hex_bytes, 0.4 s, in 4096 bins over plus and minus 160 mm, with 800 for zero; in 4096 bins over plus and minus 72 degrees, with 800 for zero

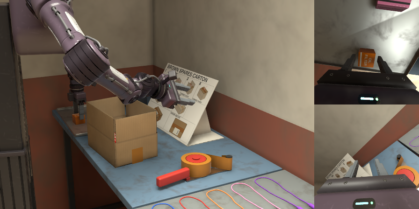R 107 413 1433, 78 33 54, 24 63 -73, 50. L -382 647 1928, 0 100 0, 49 0 -87, 66. Base. Camera 1511, 0 30 96, 100 1 0

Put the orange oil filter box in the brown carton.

8007FF7FA8008008008C07FD80487680080080065C800800800
